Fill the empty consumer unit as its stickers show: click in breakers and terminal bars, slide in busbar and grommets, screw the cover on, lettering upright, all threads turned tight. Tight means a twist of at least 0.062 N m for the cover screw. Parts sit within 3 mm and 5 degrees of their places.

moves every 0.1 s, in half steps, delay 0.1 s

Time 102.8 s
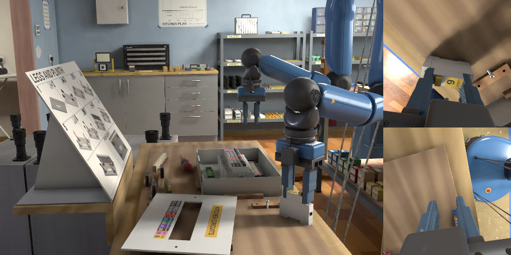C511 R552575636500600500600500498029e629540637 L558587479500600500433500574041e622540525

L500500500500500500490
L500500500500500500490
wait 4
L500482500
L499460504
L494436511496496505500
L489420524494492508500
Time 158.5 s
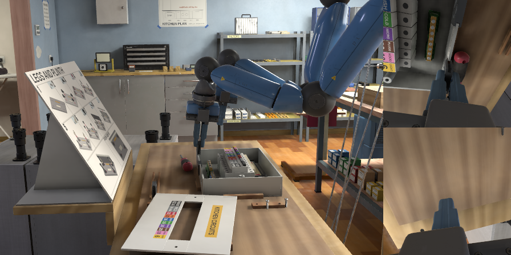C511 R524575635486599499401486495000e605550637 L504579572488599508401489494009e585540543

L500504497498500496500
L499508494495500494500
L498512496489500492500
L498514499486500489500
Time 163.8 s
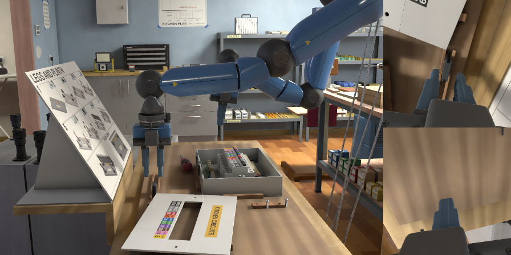C511 R524575635486599499401486495000e605550637 L474586519500600500400500495025e552510524

L500534500
L500518500
hold
hold
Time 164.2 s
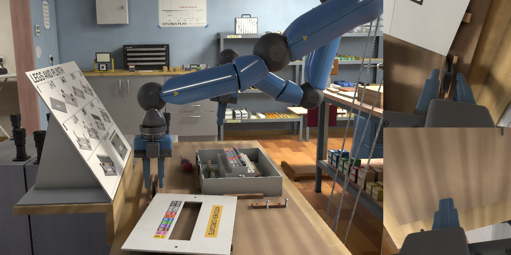C511 R523575635486599499401486495000e605550637 L474593519499600500400499495025e550508524

L500498500499500502475
L500500500
hold
hold
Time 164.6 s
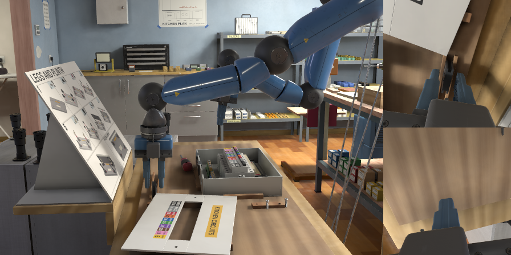C511 R524575635486599499401486495000e605550637 L474593519498600500400498495025e551509524

L500500500
hold
hold
hold
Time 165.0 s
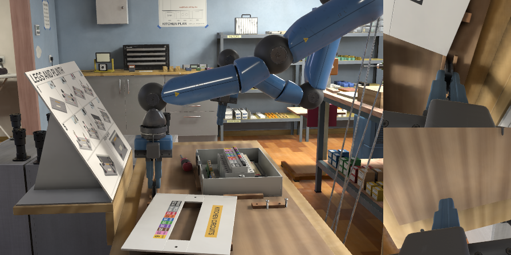C511 R524575635486599499401486495000e605550637 L474593519498600500400498495009e551509524

R500494500 L500496500e498494499
R500482500e500482500 L500482500e498480499
R500466500e500468500 L500466500e498466499
R502460501e500460500 L502458501e500460500
R502464501e502462501 L503462500e500462500
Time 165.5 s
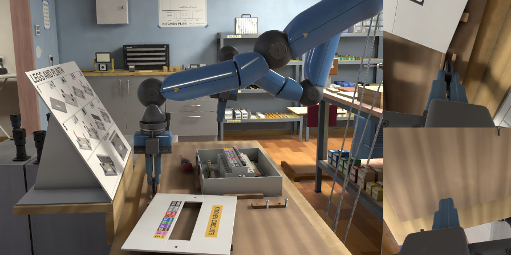C511 R523571635486599499401486495000e604547637 L474589519498600500400498495009e551505524

R500476500e500476500 L503476500e498474499
R500492500 L500492500
hold
hold
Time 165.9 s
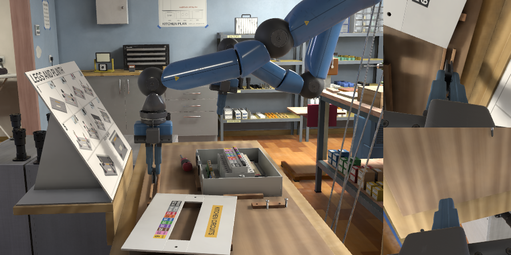C511 R524566635486599499401486495000e605541637 L474583519498600500400498495009e551499524

hold
hold
L504484501
L509472502
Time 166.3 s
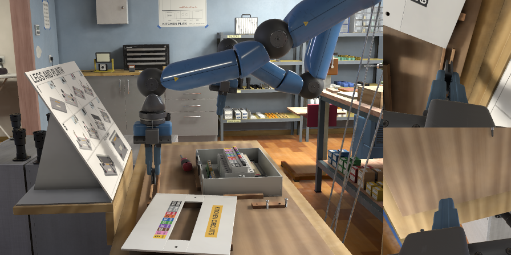C511 R523566635486599499401486495000e605541637 L474584519498600500400498495009e551499524

L528478506499500502500
L546486509496500502500
L560492510494500501500
L575492514493500502500
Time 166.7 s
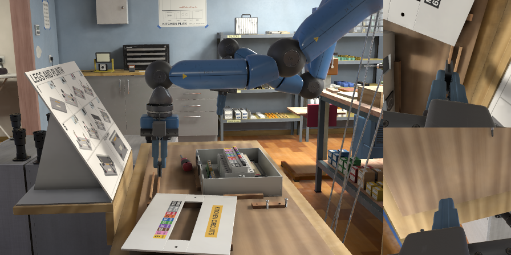C511 R523566635486599499401486495000e604541637 L480579520497600498400497495009e561513526

L588494516493500502500
L586496515493500502500
L578498516493500502500
L559500512
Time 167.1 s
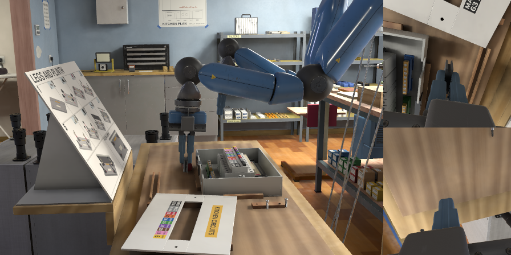C511 R524566635486599499401486495000e604541637 L497577523494600493400494495009e580529529

L538500506497500500500
L518500503
hold
hold
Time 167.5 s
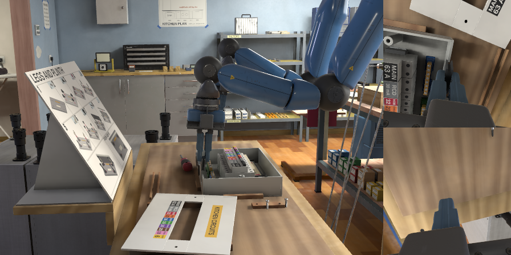C511 R524566635486599499401486495000e605541637 L506577525493599491400492496009e589534530

hold
L502508501
L502516501
L499512502500498500500
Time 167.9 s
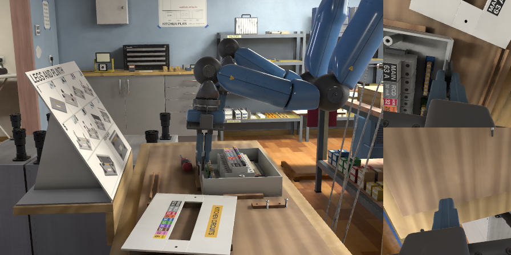C511 R523566635486599499401486495000e605541637 L506578525493599491400493496009e589534530

L496504502
L498504503502500497500
L499508504506502495500
L499510502513500492500
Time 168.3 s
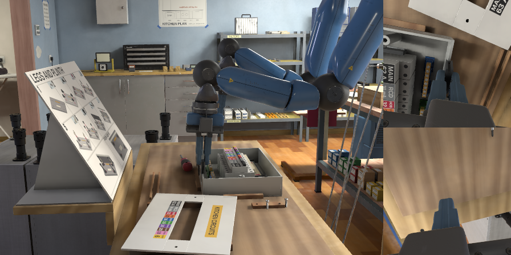C511 R524566635486599499401486495000e605541637 L506580525494599491400494495009e588533530

L498510499514500491500
L500506500509500494500
L500504500504500498500
hold
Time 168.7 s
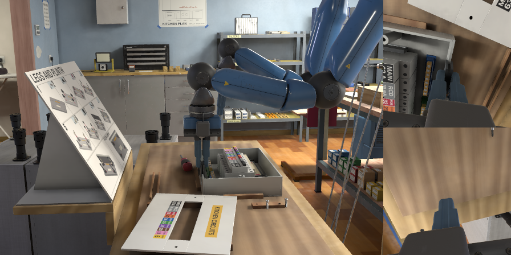C511 R523566635486599499401486495000e605541637 L505581525499600499400499495009e585532528

hold
L502502501
L500508500
L500514500
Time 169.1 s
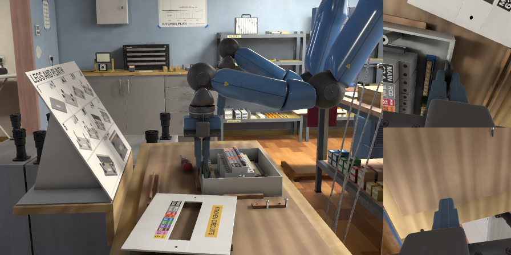C511 R524566635486599499401486495000e605541637 L506581525499600500400499495009e585532528

L500516500
L500516500
L500516500
L500518500
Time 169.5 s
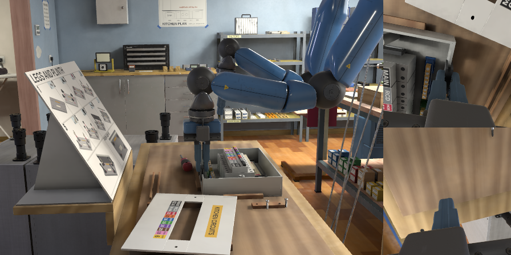C511 R524566635486599499401486495000e605541637 L505584525500600500400500495009e585532528

L500518500
L500516500
L500516500
L500518500
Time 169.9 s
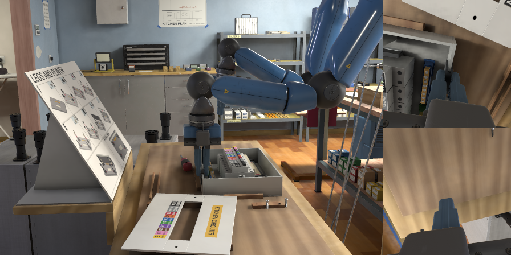C511 R524566635486599499401486495000e605541637 L505587525500600500400500495009e585532528

L500518500
L501520498
L501522498
hold
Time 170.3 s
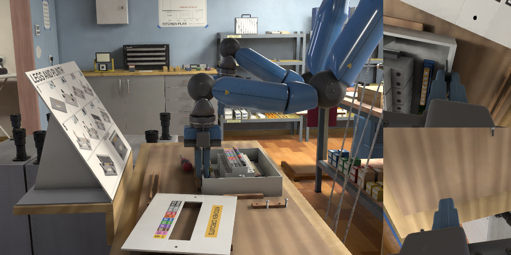C511 R524566635486599499401486495000e605541637 L505588525499600500400499495009e585532528

hold
L502512501500500500511
L502502501
hold
R500498500 L502500501
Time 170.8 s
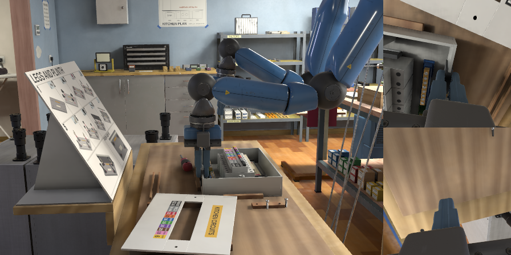C511 R524566635486599499401486495000e605541637 L506588525499600500400499495009e586532528

hold
hold
hold
L500498497
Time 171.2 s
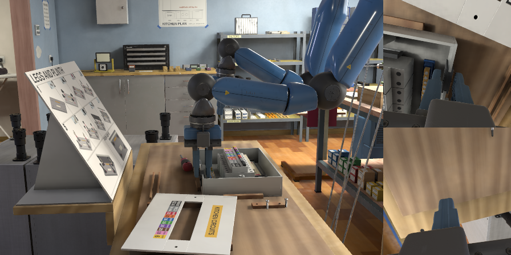C511 R524566635486599499401486495000e604541637 L506588526499600500400499495020e586533528

L500484497
L500468490500500500540
L503466460500504500540
L507476425500506500540
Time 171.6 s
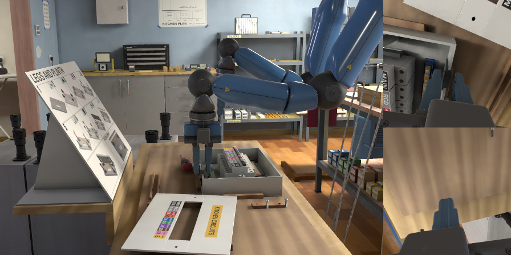C511 R523566635486599499401486495000e605541637 L506584524499600500400499495020e586532528

L507494400500508500540
L507508388500510500540
L509514382501510498540
L509514382500510500540
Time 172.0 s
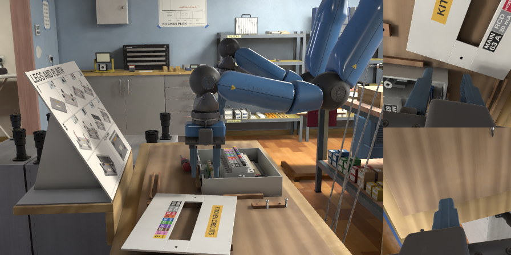C511 R524566635486599499401486495000e605541637 L507582504499600500400499501051e586532520

L510512384498510499528
L508510386498510499500
L508512393500510500500
L509512404500510500500
